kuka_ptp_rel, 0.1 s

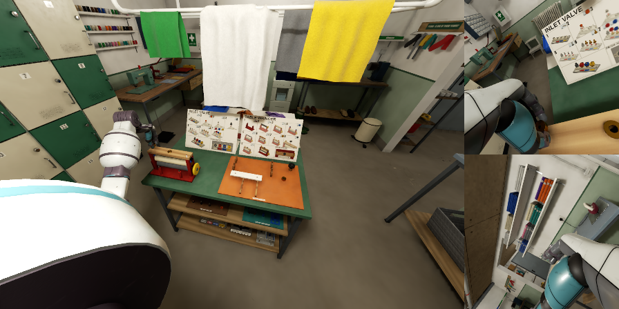R joints -29 20 50 136 53 -12 87, 396 -562 411, 91 39 15, 39 -92 3, 119, tips 21 -14 152, 30 130 154, 6 130 155. L joints 21 43 47 79 26 -80 -6, 464 929 191, -2 1 -100, -76 -66 1, 18, tips 22 -39 153, 30 -78 154, 6 -77 154. Torso joints 540. Base. Head 37 39. Camera 133 53 750, 62 47 -63, 61 -79 0

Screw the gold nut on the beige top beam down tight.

L: PTP_REL {A1 0.23, A2 2.38, A3 -0.62, A4 -4.23, A5 7.74, A6 -1.29, A7 -11.58}
L: GRIP(3.4)
L: SET_index({index_x -0.2, index_y -1.2, index_z 1.2})
